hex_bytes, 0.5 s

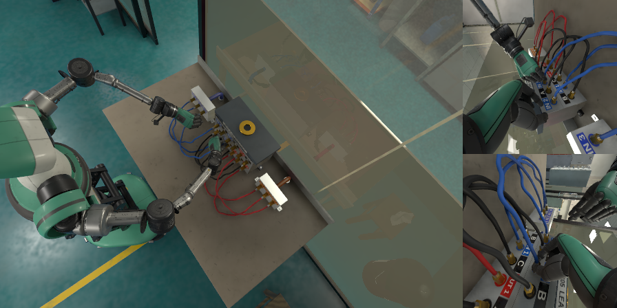R 74 1224 535, 65 58 49, -60 -1 80, 0, tips 18 36 124, 17 56 126, 6 45 63, -10 43 56, -22 41 51. L -56 1162 628, 65 58 48, -59 0 81, 6, tips 15 -31 124, 15 -62 126, 7 -43 74, -10 -40 66, -21 -39 59. Base. Camera 1354, 8 93 36, 100 -9 0

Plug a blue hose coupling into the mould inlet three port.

8CA8AB701800800800FFF8008008008008008008008008008008008008008008008007FF805800800800EDD80080080080080080080080080080080080080080080080F7FD801
